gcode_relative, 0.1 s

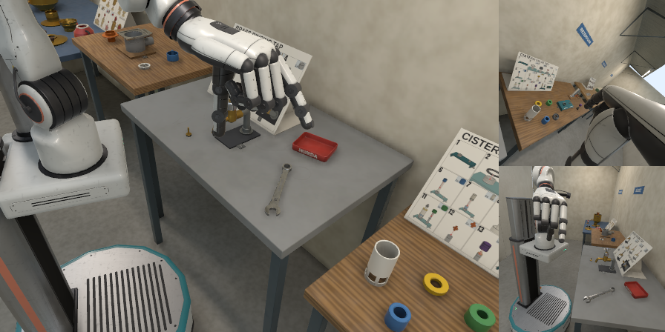R 431 -379 1238, 17 -30 -94, 75 -58 32, 99, tips 21 -16 175, 22 148 176, 9 62 106, -14 57 94, -30 56 85. Base. Camera 223 -875 1570, 28 73 -62, 94 -33 4

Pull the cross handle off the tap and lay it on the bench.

G91 G1 X14.3 Y22.4 Z-6.8 A2.1 B0.2 C1.8 S99.6
